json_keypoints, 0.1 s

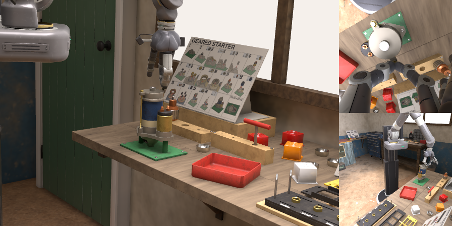R 479 284 1034, 0 1 -100, -6 100 1, 0, tips 0 -12 176, 30 114 165, 0 7 178, -30 114 165. Base. Camera 200 -1597 1382, 16 96 -23, 99 -15 5
{"arm": {"points": [478.4, 282.8, 1154.3, 479.4, 273.9, 1034.2, 478.3, 293.9, 1034.4], "thumb": [0.0, -12.2, 175.7], "index": [30.3, 113.9, 165.2], "middle": [0.0, 6.9, 177.8], "ring": [-30.3, 113.9, 165.2]}, "base": [0.0, 0.0, 0.000]}

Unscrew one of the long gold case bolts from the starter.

{"arm": {"points": [478.2, 281.9, 1148.6, 483.7, 274.1, 1028.6, 473.4, 291.2, 1028.7], "thumb": [0.0, -7.6, 173.9], "index": [30.3, 113.9, 165.1], "middle": [0.0, -0.8, 175.0], "ring": [-30.3, 113.9, 165.1]}}
